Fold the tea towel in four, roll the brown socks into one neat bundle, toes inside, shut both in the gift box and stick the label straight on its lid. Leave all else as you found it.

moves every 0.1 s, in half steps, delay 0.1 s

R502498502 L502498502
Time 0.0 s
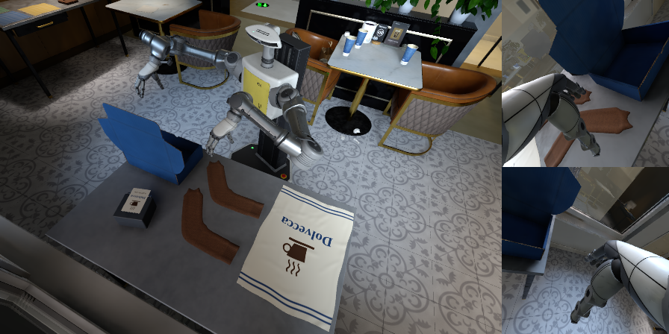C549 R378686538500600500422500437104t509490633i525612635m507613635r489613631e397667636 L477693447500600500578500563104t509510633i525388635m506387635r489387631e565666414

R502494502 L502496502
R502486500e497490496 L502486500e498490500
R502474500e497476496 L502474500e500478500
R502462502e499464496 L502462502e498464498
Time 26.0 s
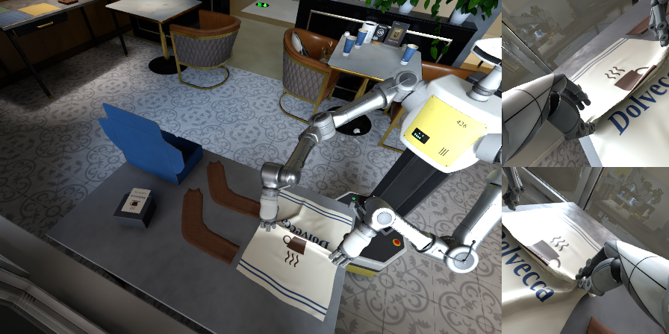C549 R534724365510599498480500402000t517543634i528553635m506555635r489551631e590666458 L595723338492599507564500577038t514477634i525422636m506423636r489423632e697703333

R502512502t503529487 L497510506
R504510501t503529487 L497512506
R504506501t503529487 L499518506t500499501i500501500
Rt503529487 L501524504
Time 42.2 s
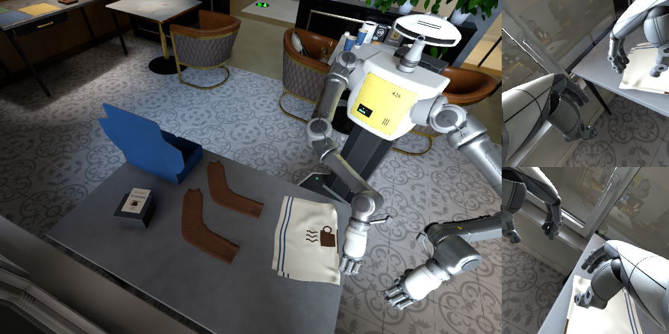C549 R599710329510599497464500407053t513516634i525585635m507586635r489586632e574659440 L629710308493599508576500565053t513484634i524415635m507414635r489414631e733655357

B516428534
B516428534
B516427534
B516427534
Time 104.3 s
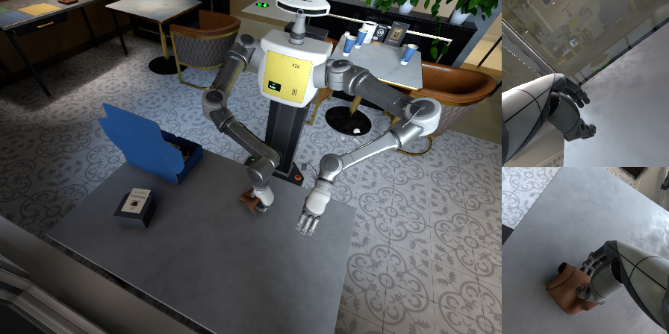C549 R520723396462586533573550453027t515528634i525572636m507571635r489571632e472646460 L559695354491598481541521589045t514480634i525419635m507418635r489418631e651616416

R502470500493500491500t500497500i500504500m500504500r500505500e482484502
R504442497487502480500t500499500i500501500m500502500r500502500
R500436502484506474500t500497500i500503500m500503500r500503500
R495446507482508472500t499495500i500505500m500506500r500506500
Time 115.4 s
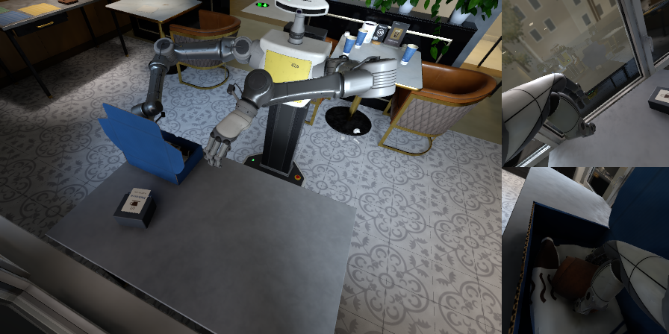C549 R405727460506600504551500414077t511504634i525597636m507597636r489598632e404639556 L483631373480596482553526581040t514477634i525421635m507421636r489421631e597584414

R505412503
R504402501
R508408501500506500500t500503500i499498500m500497500r500497500
R516418496498512498500t501506500i499495500m500493500r500493500e502454512
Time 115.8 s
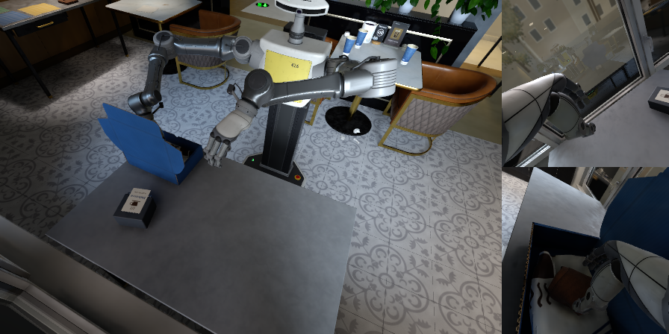C549 R406711460506600503551500414077t511504634i525597636m507597636r489598631e404632560 L483631373480596482553526581040t514477634i525421635m507421636r489421631e597584414

R523430493496520499500t501509500i500492500m500490500r500491500
R531440488496526499500t502510500i500490500m500490500r500490500
R537444487494530497500t502510500i500490500m500495500r500494500
R539446487494532497500t500503500i500496500m500495500r500495500
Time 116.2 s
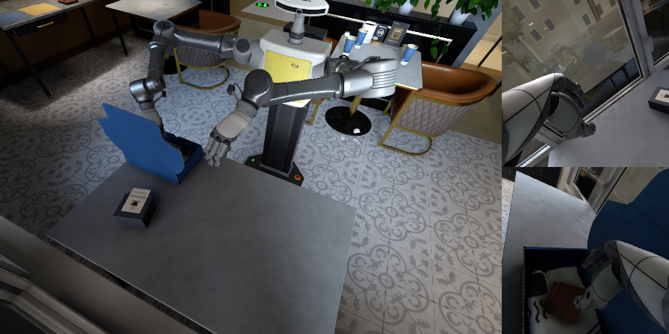C549 R411695458507600500535497407055t513515634i525587636m507586636r489587632e405620566 L483631373480596482553526581040t514477634i525421635m507421636r489421631e597584414

R537446489494532497500t500503500i500496500m500496500r500496500
R539448487494534497500i500497499m500499499
R531458490494526499500t501510499i500492499m500497499
R518478496t500501500i501500500m500499500
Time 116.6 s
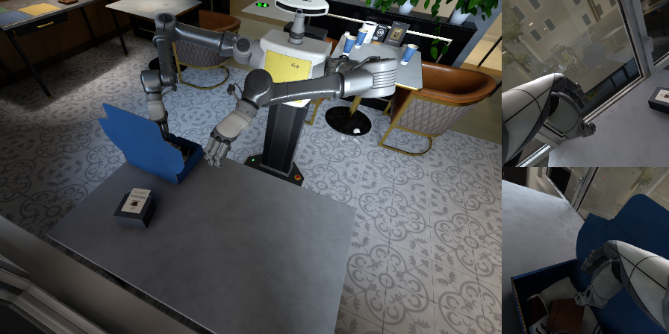C549 R418684455508599493512493401046t513519634i525580635m507582635r489582632e407615569 L483631373480596482553526581040t514477634i525421635m507421636r489421631e597584414

Rt500499500i500502500
hold
hold
B500498500
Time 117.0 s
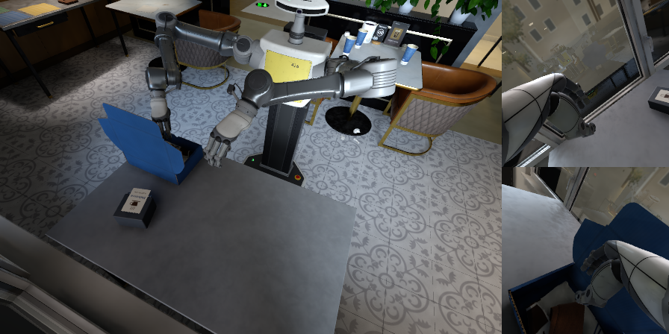C549 R419683454508599492510492401044t514520634i525581635m507581635r489582632e407615570 L483631373480596482553526581040t514477634i525421635m507421636r489421631e597584414

B498492500
B496484500
B495476500
B493468500
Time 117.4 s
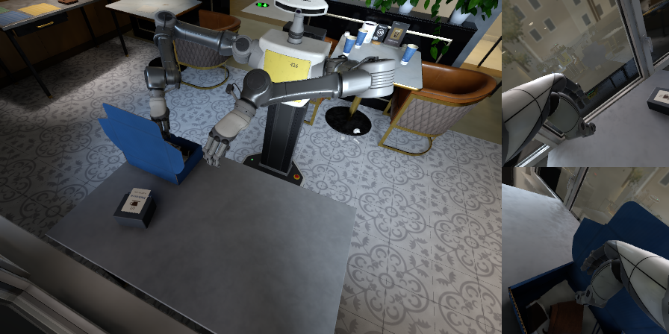C549 R417682456507599492510492401045t514520634i525581635m507581635r489582632e404615572 L481631374480596482553526581040t514477634i525421635m507421636r489421631e594584416

B491461501
B489454501
B488448500
B487443500
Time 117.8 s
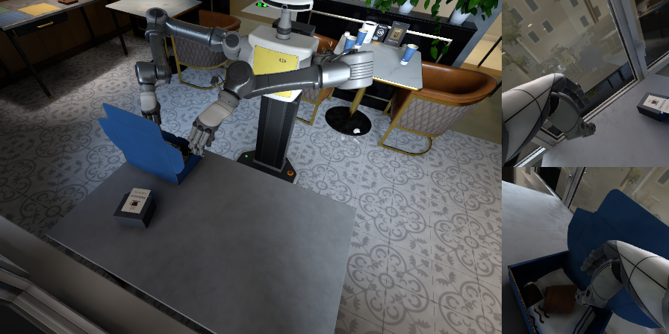C549 R404683466508599492510492401045t514520634i525581635m507581635r489582632e391615582 L468631385480596482553526581040t514477634i525421635m507421636r489421631e581584426

B487440501
B486436501
B485434501
B485434501
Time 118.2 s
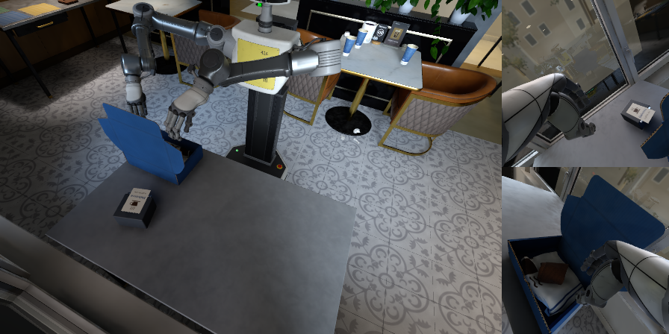C549 R380683484508599492510492401045t514520634i525581635m507581635r489582632e364615602 L445631403480596482553526581040t514477634i525421635m507421636r489421631e555584447

B485435500
B486436500
B487438501
B487442501
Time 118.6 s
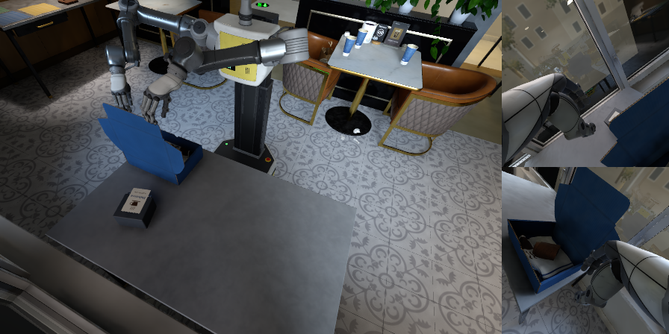C549 R358683502508599492510491401045t514520634i525581635m507581635r489582632e342615619 L422631421480596482552526581040t514477634i525421635m507421636r489421631e533584464

B488447500
B489453500
B490458500
B492466500
